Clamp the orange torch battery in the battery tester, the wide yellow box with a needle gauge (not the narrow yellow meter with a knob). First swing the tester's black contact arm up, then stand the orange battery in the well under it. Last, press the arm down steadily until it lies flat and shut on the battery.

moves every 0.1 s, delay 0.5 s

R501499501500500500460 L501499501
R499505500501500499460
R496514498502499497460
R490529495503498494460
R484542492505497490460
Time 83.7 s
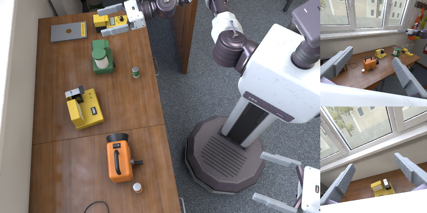C565 R450675413404507474475516596104e555691479 L563667282408511536538519590104e671702246

R480553490506497488460
R478558489507497487460
R478560488507497487460
R479559488508497486460
R480559488507497486460e466499492
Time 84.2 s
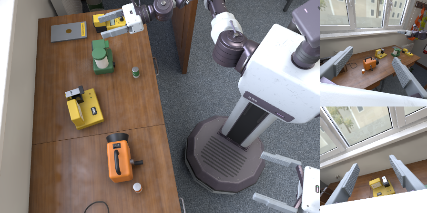C565 R447683412405513473474514596073e553692478 L563667282408511536538519591104e671702246

R480559488507497486500e464499490
R480560489507497486500e463500488
R481559490508496486500e463497487
R482559492508496486500e462495484 L502500500
R482559493507496486500e461494481
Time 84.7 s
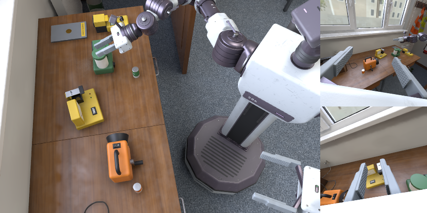C565 R436711406412536471472508596028e540695476 L562667282408511536538519590104e671702246

R483559495507497487500e462494480
R484556495507497487500e461494477
R488546497506498490500
R491533498504498492500
R496519500503499495500
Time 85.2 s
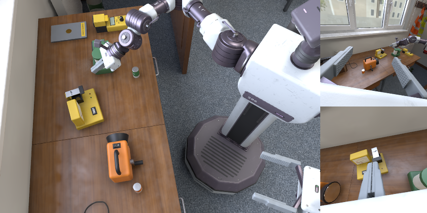C565 R426740400424559472467503594000e523694470 L562667282408511536538519591104e671702246

R500507500
R502501500
hold
hold
hold
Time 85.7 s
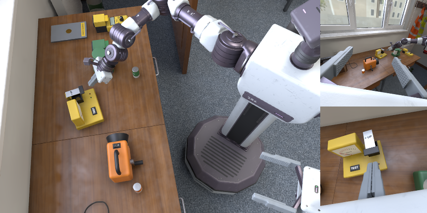C565 R419763398437574475463500593000e507691460 L562667282408512536538519591104e671702246

hold
R502498500
hold
hold
R502498500
hold
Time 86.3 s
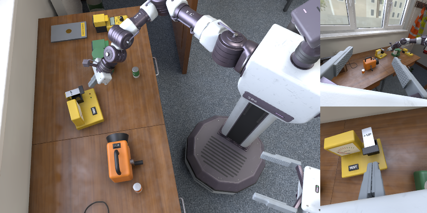C565 R419764398438575476463500593000e505691459 L562667282408511536538519590104e671702246

hold
R497503499
R492509497
R487515495
R485518493
R486516494
R489511495
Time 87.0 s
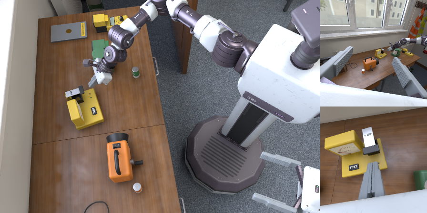C565 R419764398438575476463500593000e505690459 L562667282408511536538519590104e671702246

R493498497
R495486498500500500500
R496475498500500499500
R495471497500500498500
R492470496501500497500
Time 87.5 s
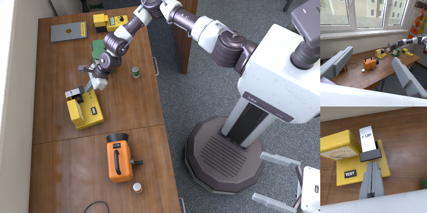C565 R412771396438575476463500593000e498689453 L562667282408512536538519591104e671702246

R489472495501500497500
R486474494501500497500
R483477493501500497500
R480480492502500497500 L502499501
R478483492
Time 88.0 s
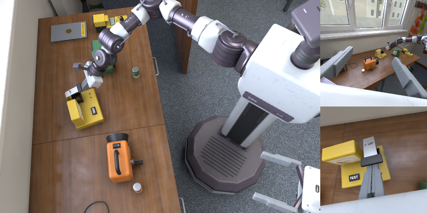C565 R409764394439576476463500593000e497688451 L563667282408511536538519590104e671702246

R480487492501500498500
R483492493501501498500
R490495495
hold
R501498501
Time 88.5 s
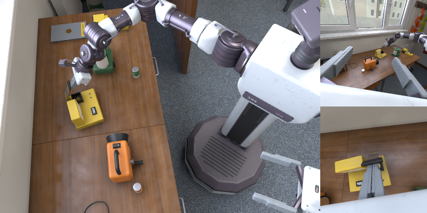C565 R401753391444579477463500593000e491685445 L563667282408511536538519590104e671702246

hold
hold
hold
R509497501500500500540
R518494499500501500540
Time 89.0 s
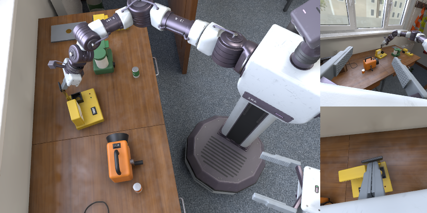C565 R395751388445581479464500593000e485683437 L562667282408511536538519590104e671702246

R528489488500503501540
R532486473500506501540
R535484461500508501540
R535484456500509501536
R535485454500509501500
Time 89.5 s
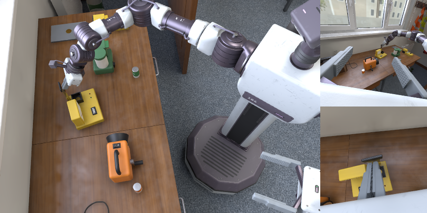C565 R397750389445581479464500593004e486683437 L562667282408511536538519590104e671702246

R536485455499509501500
R537486456500508501500
R539487456500506500500e481482456
R541490455500504500500e482474452
R542492456e486465451
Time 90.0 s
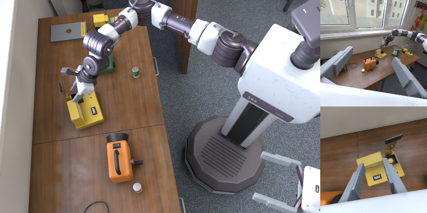C565 R412744375442580485474500597048e486682438 L563667282408511536538519590104e671702246

R545495458500499500500e490463449
R546497460501497499500e493465448
R547499461501496499500e497464445
R547500461500496499500e503460440
R548501461500495499500e509459436
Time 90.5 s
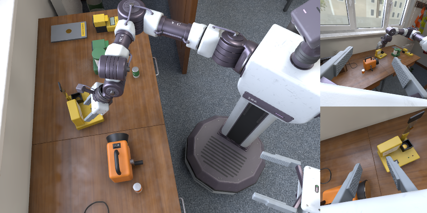C565 R430739354439579490484501599061e478675421 L562667282408511536538519590104e671702246

R547501460500495499500e514462433
R546504460e517473429
R543509459500500499500e521484425
R538517459500504499500e527492420
R531524459500508500500e531502420
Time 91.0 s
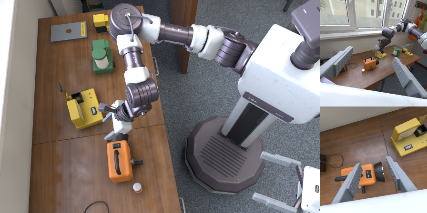C565 R451738335440579487479500598061e476658396 L563667282408511536538519590104e671702246

R524531461500513500500e531517424
R520537462500516501500e530531430
R515539464500518501500e530539438
R514541465499518501500
R512538467499518501500
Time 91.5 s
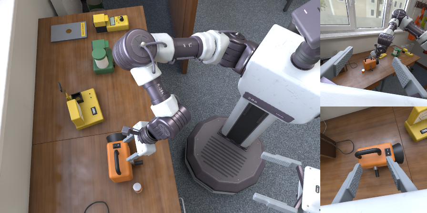C565 R471743315441579487479500598061e485645361 L563667282408511536538519591104e671702246

R512536470499517501500
R509528477500513501500
R507519484500508501500
R503509493499504501500
hold
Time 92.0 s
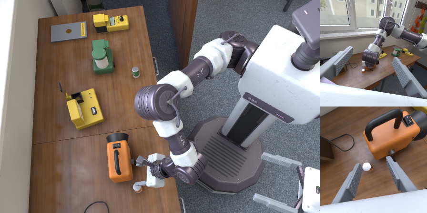C565 R480761297438579504507500600061e501659329 L563667281408511536538519591104e671702246

hold
hold
hold
hold
R499499501
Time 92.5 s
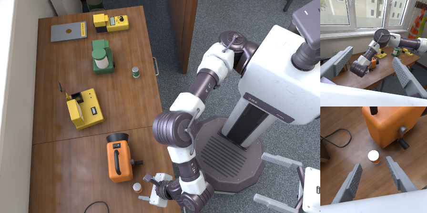C565 R484772288439578515524500597061e513674316 L563667281408511536538519591104e671702246

R498499502
hold
hold
hold
hold
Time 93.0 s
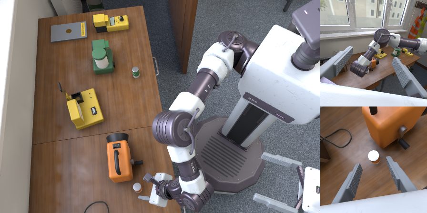C565 R483772288439578514523500597061e513674316 L563667281408511536538519591104e671702246

R494506503
R489512505
R483519507
R481521507500500500488
R482520507
R485516506
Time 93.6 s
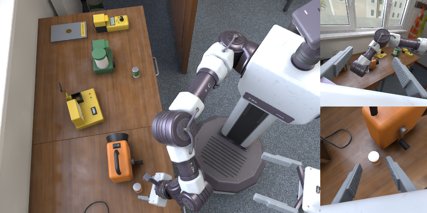C565 R483772288439578514523500597061e512674316 L563667282408511536538519590104e671702246

R492509504
hold
hold
R500499501500500500460
R499499501500500500460
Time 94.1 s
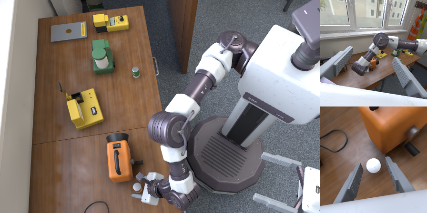C565 R474781291439578515523500597049e509681318 L563667282408511536538519591104e671702246

R500500501500500500460
R500500502500500500463
hold
hold
hold
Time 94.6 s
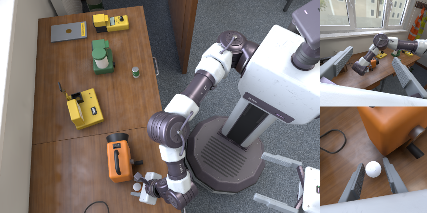C565 R474782291439578515523500597041e508682319 L563667282408511536538519591104e672702246

hold
R502490501
R505480503500499500500
R507465508499495500500e493468507
R509457517500490500500e487455516
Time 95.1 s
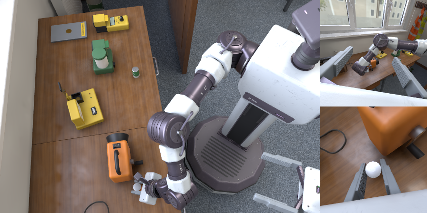C565 R474782291438577515523500597031e509682319 L563667282408511536538519591104e672702246

R510451526500485500500
R510450532500483500500
R508451535500481500500
R505452536501481499500e484451540
R496457539501483499500e482455548
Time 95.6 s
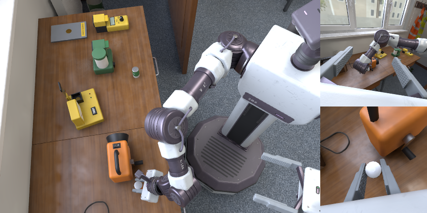C565 R475774292438578512519501598031e507676320 L563667281408511536538519591104e672702246

R487462543501486499500e477463559
R475473546501489499500e470480571
R466482545500493499500e468493578
R459490544500496499500e469505582
R457494542500498499500e472516585
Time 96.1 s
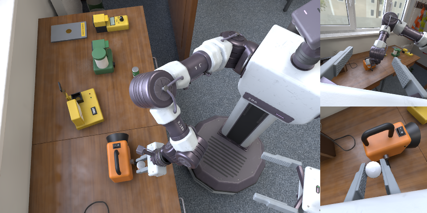C565 R479751307437578493490500599031e498653335 L563667282408511537538519590104e671702246

R457496541500498499500e477529587
R457496542500498499500e484538588
R457497543500498500500e492545584
R458500544500498500500e500549578
R459505544500497500500e506555569
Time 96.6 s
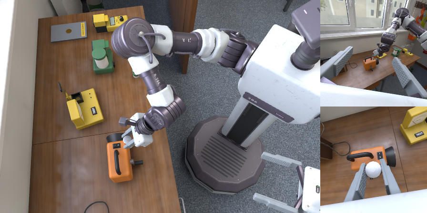C565 R465741327441579485476500597031e484643369 L563667282408511536538519590104e672702246

R460507544500497501500e512552562
R461511546500497502500e517547555
R462512545500497502500
R463513545500497502500
R463512544500497502500
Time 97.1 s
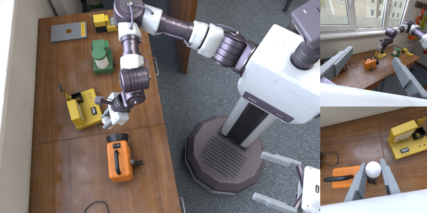C565 R443741346443580483473501596031e477661410 L563667282408511536538519590104e672702246

R464513543500497502500
R464514543499497502500
R463515542499497502500
R463516540500497502500
R467520528
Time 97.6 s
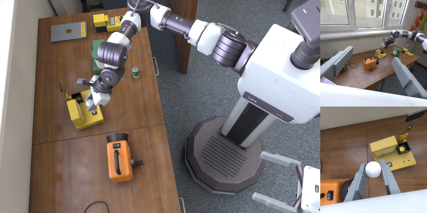C565 R424747368443580480468500595031e485682436 L562667282408511536538519590104e671702246

R472525517
R481523505500499501500e486487485
R489518500
R497510497
hold
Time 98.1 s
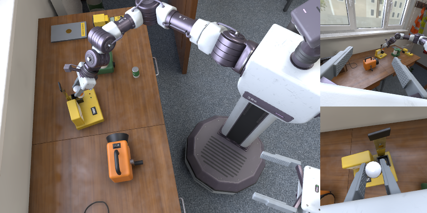C565 R406755388442578477464500593031e492690445 L562667282408511536538519590104e671702246

hold
hold
hold
hold
hold
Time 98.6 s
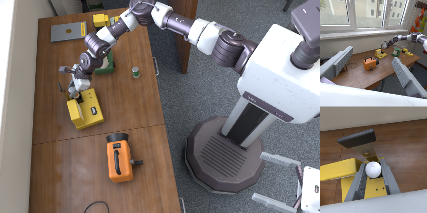C565 R398765391442578477463500593031e488686441 L562667282408511536538519591104e672702246

R503498498
hold
hold
hold
hold
R502500500
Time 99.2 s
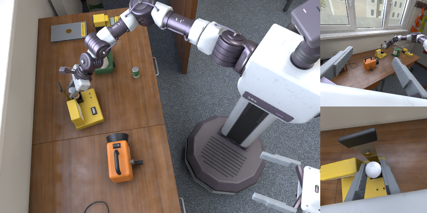C565 R398765390442578477463500593031e488686440 L562667282408511536538519590104e672702246

R502502499
R502504499
R501504500
R501505501
R502505501
R502505500
R502507500
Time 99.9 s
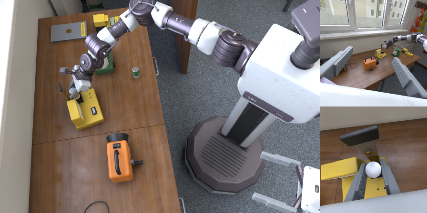C565 R399766390442578477463500593031e488686440 L562667282408511536538519590104e672702246

R502508500
R502509500
R502509500
R502510500
R503510500
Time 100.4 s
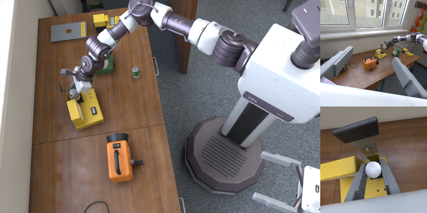C565 R398768390441577477463500593031e487686439 L563667282408511536538519590104e672702246

R503510500
R502510500
R502510499
R503510499
R503511499
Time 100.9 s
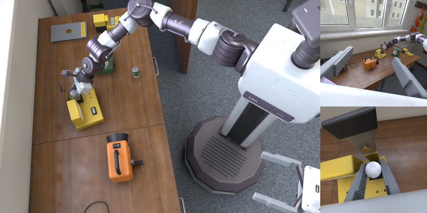C565 R398771390441577477463500593031e486685438 L563667282408511536538519590104e671702246

R503514500
R500500500500500500500
R501501500500500499500
hold
hold
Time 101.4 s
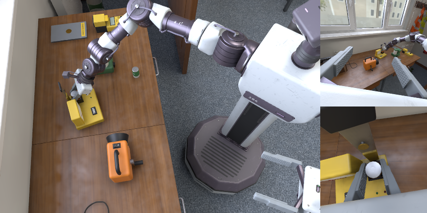C565 R398772390441577477464500593031e485685436 L563666282408511536538519590104e671702246

R501500499
hold
R501499500
hold
hold
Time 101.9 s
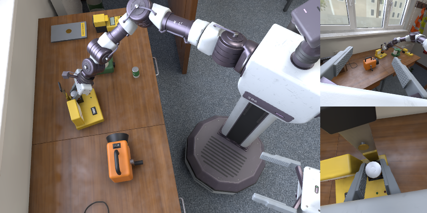C565 R398772390441578477464500593031e486685437 L562667282408511536538519591104e671702246

hold
R501498500
hold
hold
hold
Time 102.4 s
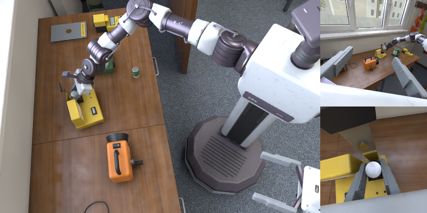C565 R398772390441578477464500593031e486685437 L563667282408511536538519590104e671702246

R501498500500500500510
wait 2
R502499501
hold
R504493501
R505483500500499500516
R505467500500499499500
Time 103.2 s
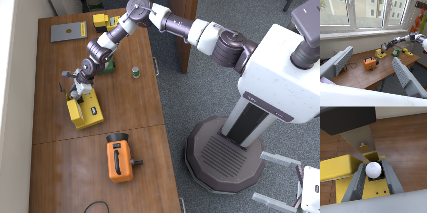C565 R398772390441578477464500593041e486685437 L562667282408511536538519590104e672702246

R502454499501500497500
R495453497502500495500
R487458492502500494500
R483471490502500494500
R482483491
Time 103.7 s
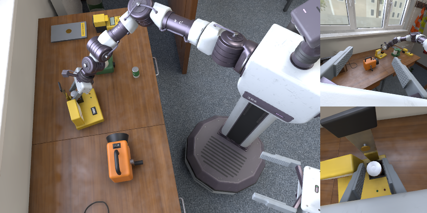C565 R399769390442578477463500593044e487686439 L562667282408511536538519590104e672702246

R488493495
R495497499
hold
hold
hold
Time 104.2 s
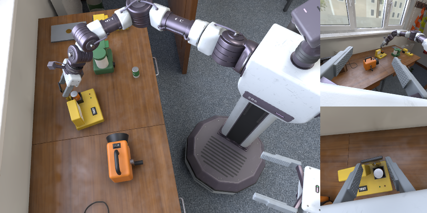C565 R394751387448583479463501593057e484682435 L563667282408511536538519591104e672702246

R500497500500499500494
R500496500500499500484
hold
hold
hold
